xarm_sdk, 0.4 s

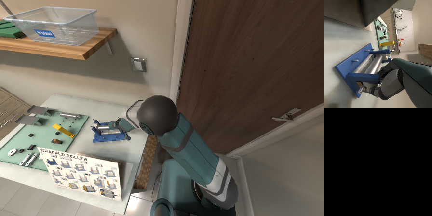R 308 565 114, 54 14 -83, -25 97 0, 17, tips 15 29 124, 21 61 126, 4 62 125. Base. Camera 13 189 803, 59 13 -80, 21 -98 0
arm.set_servo_cartesian([307.9, 565.4, 114.4, -179.9, 33.9, -165.7])
arm.set_gripper_position(151)
arm.move_thumb(15.3, 29.5, 124.3)
arm.move_index(21.2, 60.7, 126.1)
arm.move_middle(4.3, 62.3, 125.0)
base.move(0.0, 0.0, 0.0)

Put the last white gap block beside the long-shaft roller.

arm.set_servo_cartesian([308.1, 564.7, 111.3, -179.8, 34.0, -165.7])
arm.set_gripper_position(166)
arm.move_thumb(15.0, 27.6, 124.3)
arm.move_index(21.2, 62.9, 126.1)
arm.move_middle(4.3, 64.6, 124.9)
